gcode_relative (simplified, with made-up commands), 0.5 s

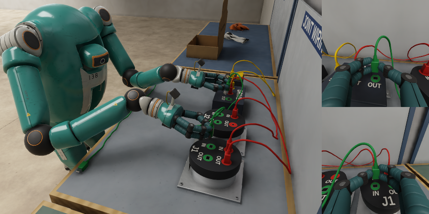R 657 -266 140, 98 -10 -18, -9 -99 6, 10, tips 0 -13 143, 12 15 145, -12 14 145. L 674 71 128, 98 11 -16, 10 -99 -3, 10, tips 0 13 142, 12 -15 145, -12 -14 145. Base. Camera 719 -854 539, -28 82 -49, 95 32 -1

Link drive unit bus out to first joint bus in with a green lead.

T1 G91 G1 X3.2 Y-0.4 Z-5.3 A0.1 B-0.2 C0.0 S0.0
T2 G91 G1 X4.0 Y-1.3 Z-4.6 A-0.2 B-0.1 C-0.2 S0.0
